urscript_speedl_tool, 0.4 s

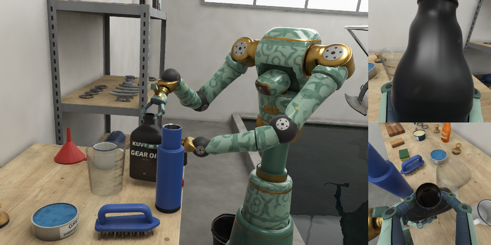R -95 285 948, -35 64 -68, -89 0 45, 26, tips 0 -20 96, 0 17 97. L -90 369 944, -98 5 20, 20 0 98, 51, tips 0 32 98, 0 -30 98. Camera 520, 2 30 95, 100 -6 0

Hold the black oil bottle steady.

speedl(in_tool([0.000, 0.000, 0.000, 0.00, 0.00, 0.00]), a=5) # right
rq_move(221) # right
set_thumb([0.000, 0.000, 0.000]) # right
set_index([0.000, 0.000, 0.000]) # right
speedl(in_tool([0.000, 0.000, 0.000, 0.00, 0.00, 0.00]), a=5) # left
rq_move(145) # left
set_thumb([0.000, -0.006, -0.007]) # left
set_index([0.000, 0.001, -0.004]) # left
